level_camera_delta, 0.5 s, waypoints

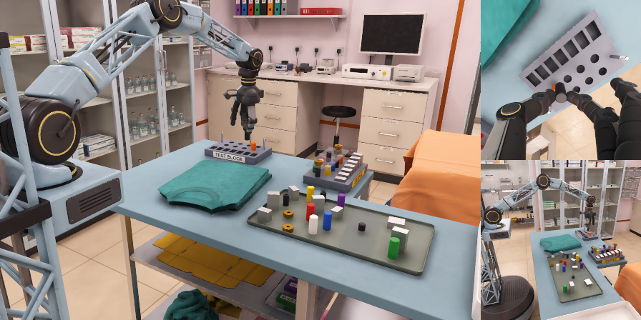R 29 407 1524, -2 100 5, -33 -5 94, 16, tips 0 -20 175, 30 94 176, 0 19 178, -30 95 176. Base. Camera 537, 0 34 94, 100 0 0

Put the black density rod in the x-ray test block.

R488536520501502500485t500513494i500500500m500479491r500500500 B500500500
